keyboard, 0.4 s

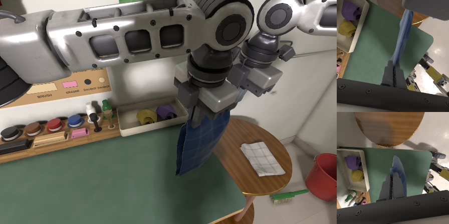R 160 234 349, -12 98 17, 55 20 -81, 4. L 58 233 280, -4 98 22, 56 20 -80, 4. Base. Head -10 37. Camera 1264, 0 60 80, 100 0 0

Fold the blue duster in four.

R> d27 f2 s22 i1 e10 j1 x3 L> d17 f3 s3 i1 e10 x4
